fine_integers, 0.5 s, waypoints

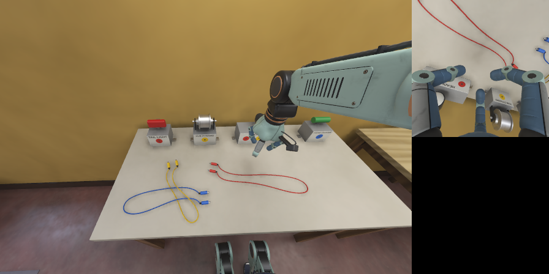R 386 -5 178, 8 1 -100, 11 99 2, 46, tips 0 -38 141, 24 14 133, -24 14 133. Base. Head -2 46. Camera 67 207 582, 69 -3 -73, -4 -100 0
38635,-533,17789,1717,30615,226,4622,0,-3823,14095,2383,1380,13295,-2385,1380,13295,0,0,0,-412,8109

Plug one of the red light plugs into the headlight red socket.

38784,5040,14156,2339,30262,414,3231,0,-3203,13520,1758,1036,13087,-1760,1036,13087,-17,-1,0,-412,8089
